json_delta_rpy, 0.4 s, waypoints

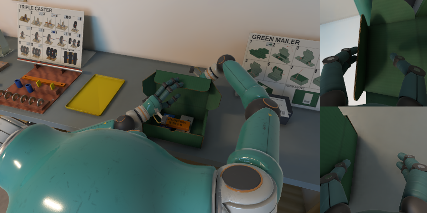R 600 -47 919, -11 63 -77, 99 9 -6, 110, tips 0 -64 145, 12 63 147, -12 63 147. L 474 -36 1045, 76 -61 25, 32 1 -95, 73, tips 0 47 145, 12 -40 146, -12 -46 146. Base. Camera -156 -138 1551, 71 19 -68, 27 -96 2

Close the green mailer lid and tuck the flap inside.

{"right": {"position": {"x": -0.1, "y": 0.0, "z": 0.1}, "grip": 0.89, "thumb": {"thumb_x": 0.0, "thumb_y": -1.8, "thumb_z": -0.8}, "index": {"index_x": 0.0, "index_y": 0.4, "index_z": -0.1}, "middle": {"middle_x": 0.0, "middle_y": 0.6, "middle_z": -0.1}}, "left": {"position": {"x": 7.2, "y": 0.0, "z": 27.9}, "rotation": {"roll": 0.4, "pitch": -4.0, "yaw": -0.5}, "thumb": {"thumb_x": 0.0, "thumb_y": -0.9, "thumb_z": 0.1}, "index": {"index_x": 0.0, "index_y": -1.0, "index_z": 0.0}, "middle": {"middle_x": 0.0, "middle_y": 0.1, "middle_z": 0.7}}, "base": {"forward": -0.1, "left": 0.0, "turn_left": 0.0}}
